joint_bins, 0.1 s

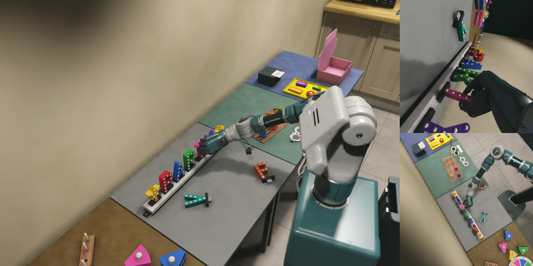R joints 12 84 -43 90 7 20 -4, 540 -440 97, 83 -21 -51, 25 97 0, 7, tips 16 30 124, 16 59 126, 6 45 63, -10 43 56, -22 42 51. Torso joints 681. Base. Camera 125 501 1045, 31 -70 -64, -93 -38 -4

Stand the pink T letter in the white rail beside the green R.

128 128 128 128 128 128 128 43 128 126 128 128 131 128 128 128 130 128 127 130 128 127 130 128 128 128 128
